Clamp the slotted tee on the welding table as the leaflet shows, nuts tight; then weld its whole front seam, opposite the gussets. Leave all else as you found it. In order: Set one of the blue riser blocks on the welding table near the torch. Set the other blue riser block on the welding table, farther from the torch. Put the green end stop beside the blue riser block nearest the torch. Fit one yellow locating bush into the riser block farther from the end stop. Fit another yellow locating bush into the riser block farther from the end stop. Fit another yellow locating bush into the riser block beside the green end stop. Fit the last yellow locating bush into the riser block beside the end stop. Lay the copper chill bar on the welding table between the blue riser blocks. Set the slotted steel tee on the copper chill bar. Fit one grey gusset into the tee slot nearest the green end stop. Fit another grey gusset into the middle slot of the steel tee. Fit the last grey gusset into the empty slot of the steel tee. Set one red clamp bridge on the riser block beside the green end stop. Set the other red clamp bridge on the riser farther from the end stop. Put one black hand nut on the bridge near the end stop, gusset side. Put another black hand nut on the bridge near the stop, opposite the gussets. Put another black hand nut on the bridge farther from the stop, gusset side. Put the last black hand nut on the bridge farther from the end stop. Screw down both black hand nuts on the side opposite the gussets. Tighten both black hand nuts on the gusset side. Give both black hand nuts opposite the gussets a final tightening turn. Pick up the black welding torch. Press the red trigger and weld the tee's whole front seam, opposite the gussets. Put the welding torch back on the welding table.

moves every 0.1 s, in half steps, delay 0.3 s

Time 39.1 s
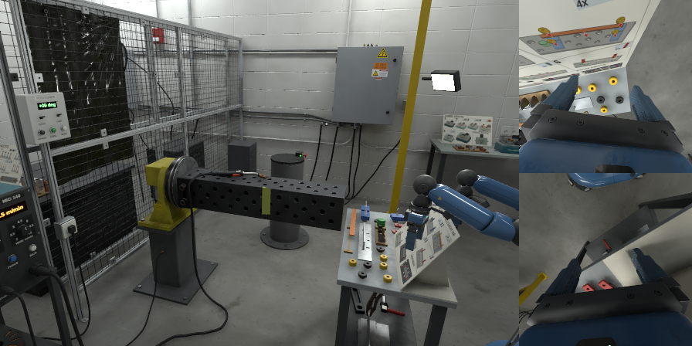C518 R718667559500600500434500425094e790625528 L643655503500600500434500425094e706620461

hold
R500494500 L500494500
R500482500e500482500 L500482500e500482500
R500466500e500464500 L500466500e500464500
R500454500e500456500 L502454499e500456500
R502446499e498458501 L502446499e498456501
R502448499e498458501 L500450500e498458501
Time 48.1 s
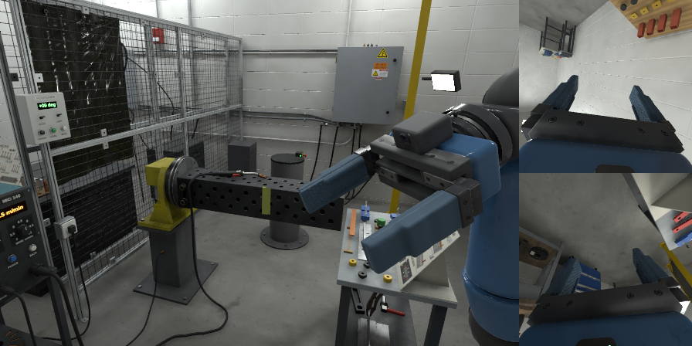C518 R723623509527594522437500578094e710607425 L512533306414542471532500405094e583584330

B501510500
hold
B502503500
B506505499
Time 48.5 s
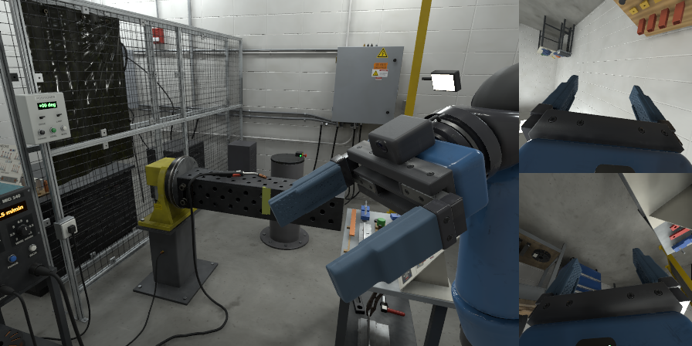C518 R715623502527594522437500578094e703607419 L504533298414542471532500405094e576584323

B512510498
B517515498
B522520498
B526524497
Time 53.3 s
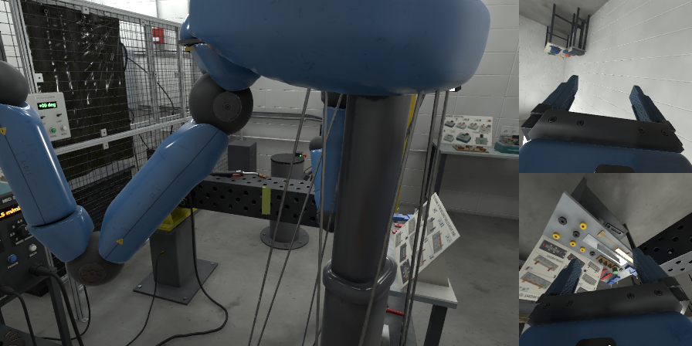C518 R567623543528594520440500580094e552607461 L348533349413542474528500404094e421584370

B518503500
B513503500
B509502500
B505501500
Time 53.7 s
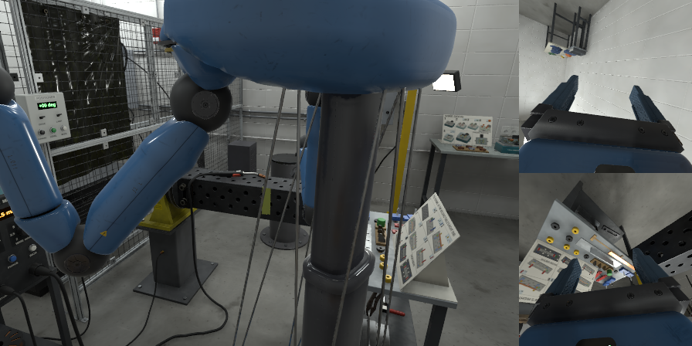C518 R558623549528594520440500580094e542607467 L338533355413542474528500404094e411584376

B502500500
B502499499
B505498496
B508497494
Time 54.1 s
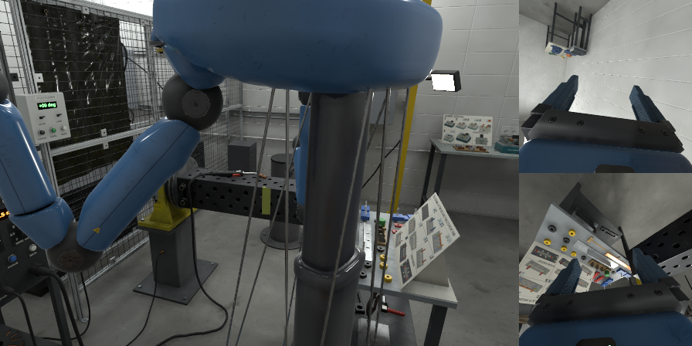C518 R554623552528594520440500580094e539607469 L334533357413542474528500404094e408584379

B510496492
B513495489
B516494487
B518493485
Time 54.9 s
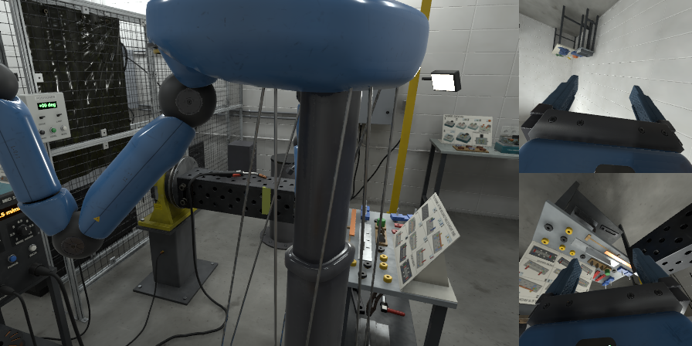C518 R556623558528594519444500583094e537607477 L328533374412542479524500403094e402584392

B529489475
B531487474
B533486472
B535486471
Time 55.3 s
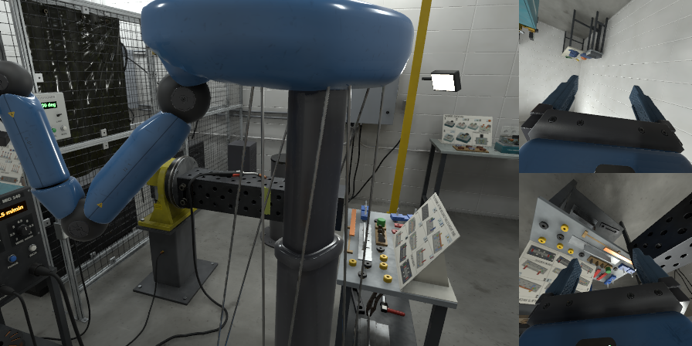C518 R561623566529594517450500586094e536607486 L321533397411542484517500402094e395584411

B536485470
B538484469
B539484467
B540483466
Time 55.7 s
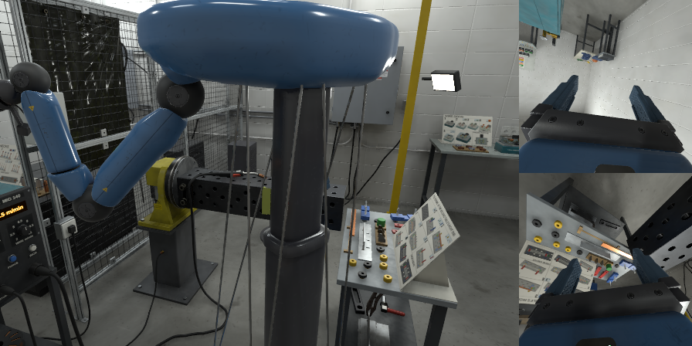C518 R566623575531594515457500590094e535607498 L313533428410542492509500400094e389584435

B540483466
B541482465
B541482464
B542482464
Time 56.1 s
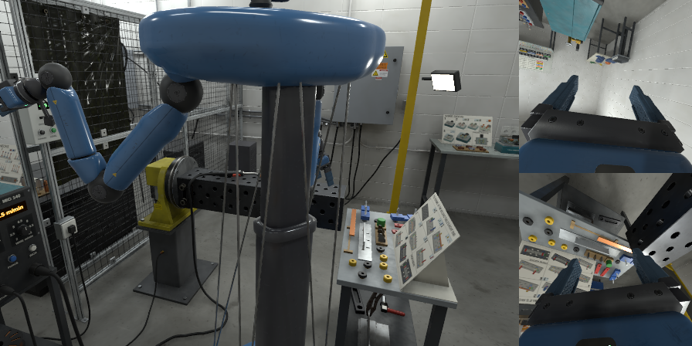C518 R574623587532594511466500594094e535607513 L307533465409542501499500400094e383584465

B542483465
B542482465
B542482464
B542482464
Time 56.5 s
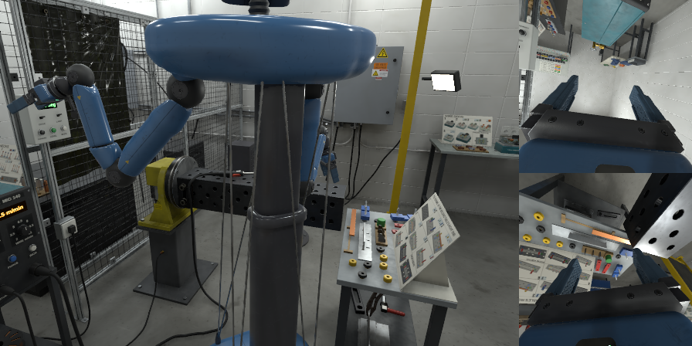C518 R583623597533594508476500597094e538607529 L306533501410542510489500401094e381584498

B542483465
B541483466
B540483466
B539483467
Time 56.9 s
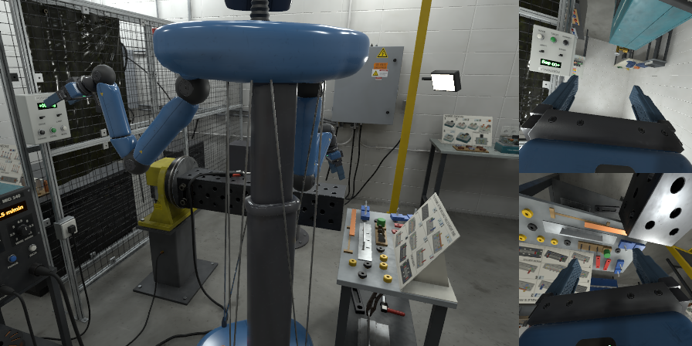C518 R595623608534594504488500599094e541607545 L308533548412542521477500403094e383584531

B538484468
B536485469
B535486470
B533486472
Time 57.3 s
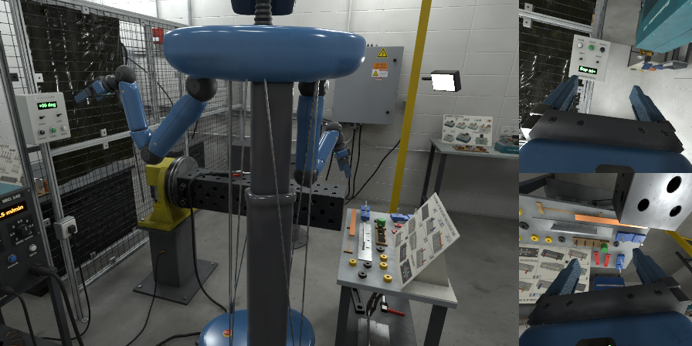C518 R605623616534594501497500600094e547607559 L314533582414542529468500405094e387584562

B532487473
B530488475
B528489477
B526489478
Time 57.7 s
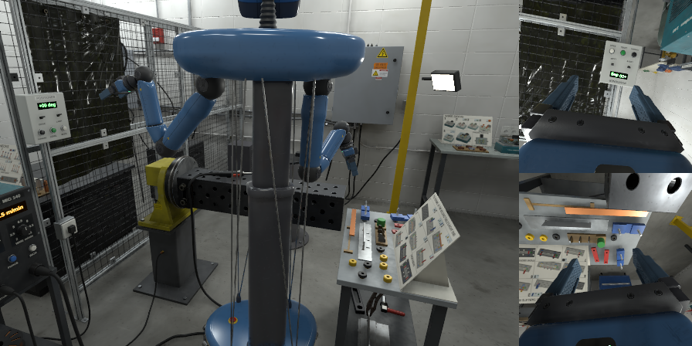C518 R616623623534594498506500600094e552607571 L324533616417542537460500408094e394584588

B523490480
B521491482
B519493485
B516494487
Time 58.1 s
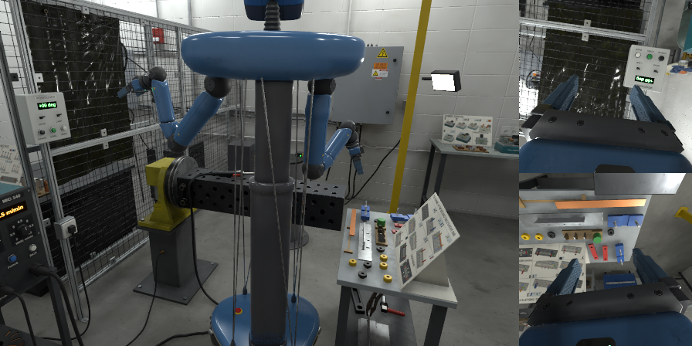C518 R627623628534594495515500599094e558607581 L334533646420542543452500412094e401584609

B513495489
B511496491
B509497493
B505497495
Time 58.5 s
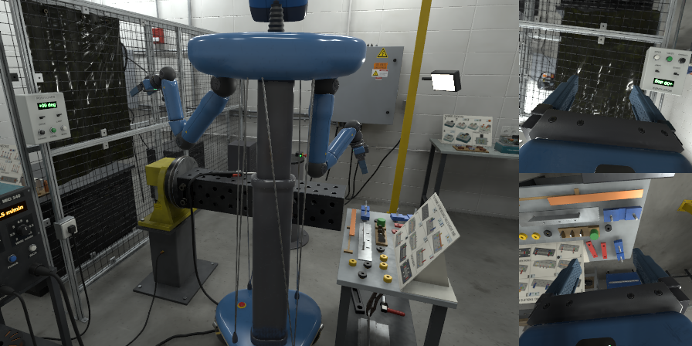C518 R633624630533594493519500598094e562607587 L342533663423542547448500415094e407584623

B502498497
hold
hold
hold
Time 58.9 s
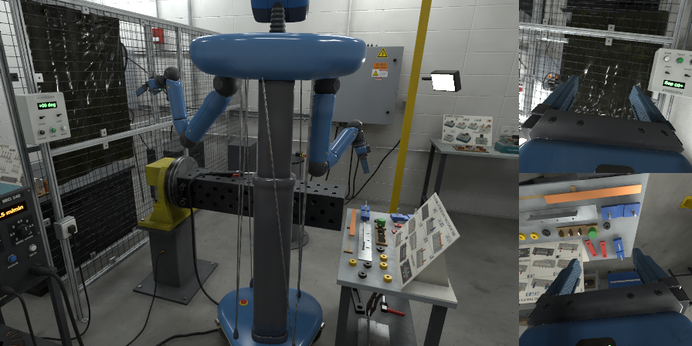C518 R636623631533594492522500598094e564607589 L345533670424542549446500416094e409584629

hold
hold
hold
hold
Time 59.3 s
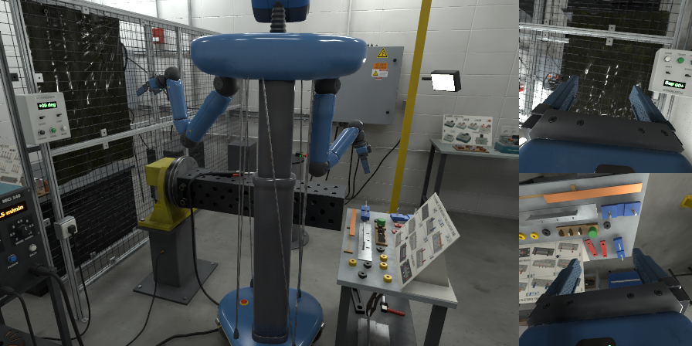C518 R636623631533594493522500598094e564607589 L346533670424542549446500416094e410584629

hold
hold
R504500501500500500473
R527504509500498498500
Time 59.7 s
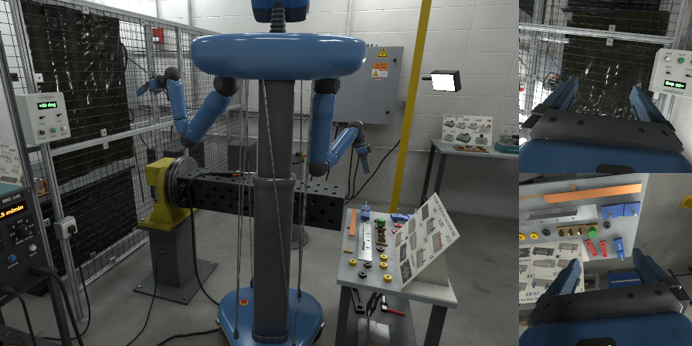C518 R636623631533594492522500598094e564607589 L346533670424542549446500416094e410584629

R552512518499498496500
R574530522499498496500
R588546523497496495500
R594554519499496494500
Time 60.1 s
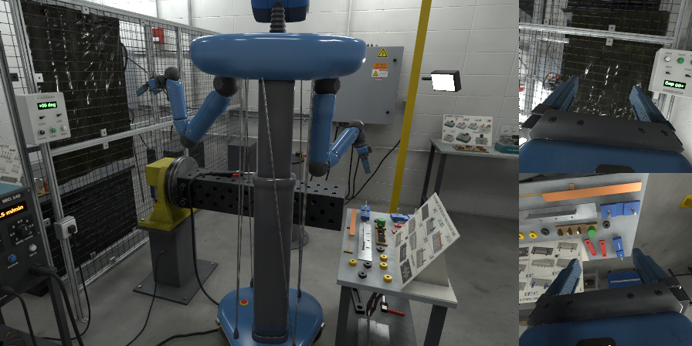C518 R639624632534594493521500598094e565607590 L346533670424542549446500416094e410584629

R593558515499496494500
R592564511499494494500
R589566508498494492500
R587570500500496494500
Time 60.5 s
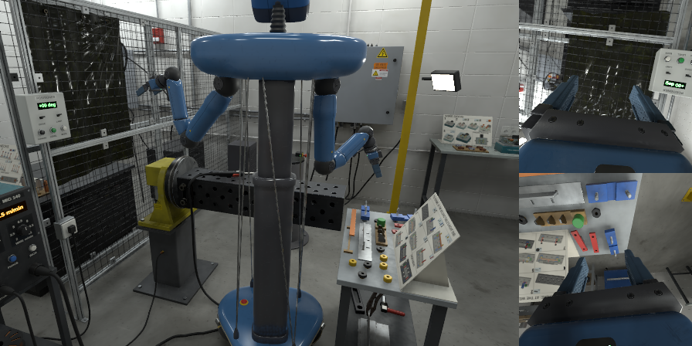C518 R657633636537593492519501598067e574606597 L346533670424542549446500416094e410584629

R583574495500496494500
R580578490500494494500
R575578487
R565578481503496495500
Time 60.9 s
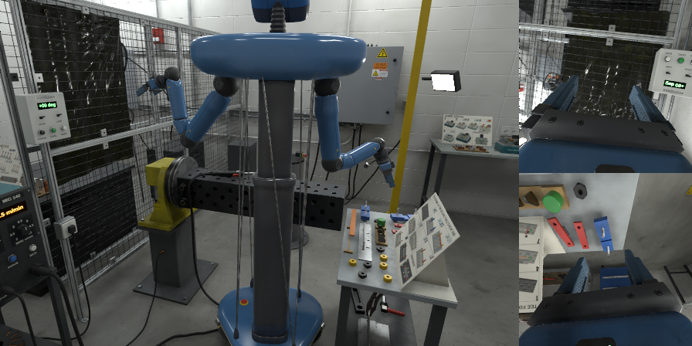C518 R677648638540591492516502599067e585605603 L346533670424542549446500416094e410584629

R554574478503496495500
R536564480
R522550488501498498500
R509530494
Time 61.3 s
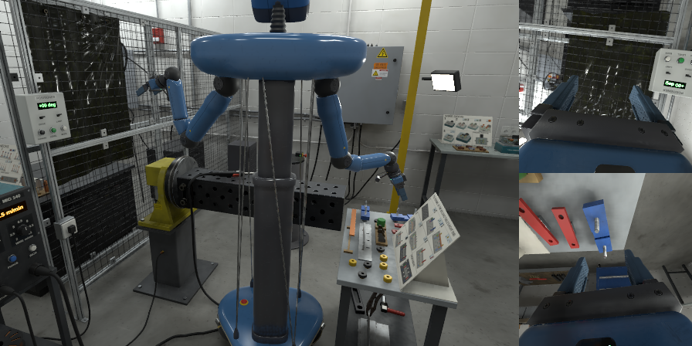C518 R693665635543590493513501599067e596601606 L346533670424542549446500416094e410584629

hold
hold
hold
R498524500
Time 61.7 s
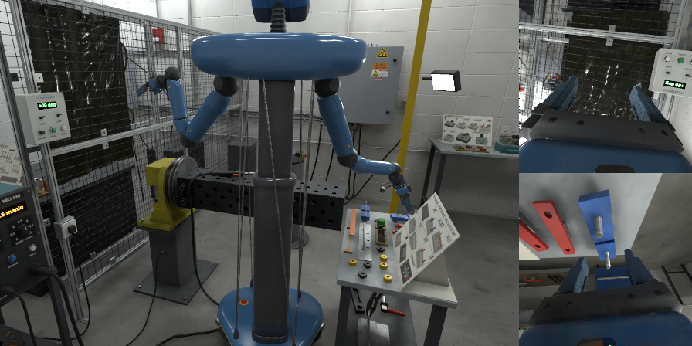C518 R699676632545589495511500599067e602599607 L346533670424542549446500416094e410584629

R498550500
R500558500502502500500
R502552501
R500542500500500500500
